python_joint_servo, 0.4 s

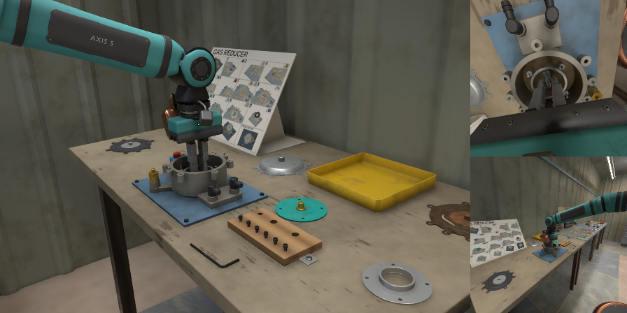R joints 9 8 103 0 70 -91, 698 -98 54, 0 0 -100, -99 13 0, 13. Base. Camera 194 -791 383, 62 70 -34, 74 -68 -5
arm.servo_j([0.150, 0.143, 1.793, -0.003, 1.220, -1.587])
arm.gripper.move(0.013)
base.move(0.000, 0.000, 0.000)

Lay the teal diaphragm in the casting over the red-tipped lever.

arm.servo_j([0.204, 0.158, 1.689, -0.004, 1.308, -1.446])
